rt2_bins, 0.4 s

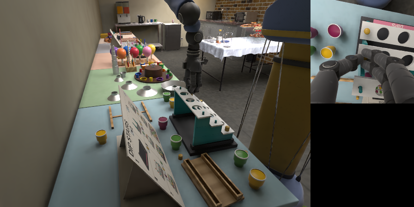R 498 -330 167, 0 1 -100, 38 93 1, 0, tips 0 -8 176, 15 7 177, -15 7 177. Base. Camera 1178 184 543, -57 -67 -47, -75 66 -3

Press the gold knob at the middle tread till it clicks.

0 128 128 122 128 127 128 255 128 128 128 128 128 128 128 128 128 128 128 128
